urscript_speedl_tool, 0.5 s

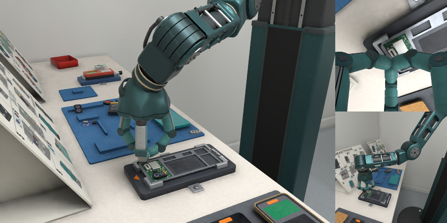R -43 324 521, 0 100 -1, 83 0 -56, 0, tips 0 -8 137, 7 4 137, -6 4 138. Base. Camera 369, 0 40 92, 100 0 0

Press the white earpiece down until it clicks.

speedl(in_tool([0.009, 0.004, 0.060, 0.00, 0.01, 0.00]), a=5)
rq_move(254)
set_thumb([0.000, 0.000, 0.000])
set_index([0.000, 0.000, 0.000])
set_middle([0.000, 0.000, 0.000])
set_base([0.000, 0.000, 0.000])
